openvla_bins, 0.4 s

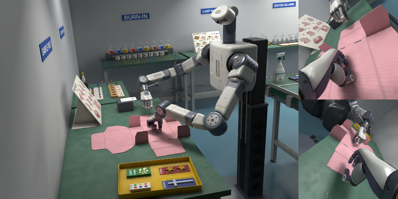R 7 77 2029, 10 98 14, 19 12 -97, 10, tips 18 29 107, 18 65 107, 6 44 75, -10 40 66, -22 39 60. L 45 194 1797, 4 93 36, 53 29 -80, 9, tips 17 -30 105, 18 -64 107, 6 -43 75, -10 -40 66, -21 -39 60. Base. Camera 1544, -7 -95 -31

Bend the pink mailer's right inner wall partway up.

124 132 132 128 128 128 27 128 128 128 128 128 128 128 128 128 128 128 128 128 128 128 128 128 128 128 128 128 24 128 129 129 128 128 128 128 128 128 128 128 128 128 128 128 128 128 128
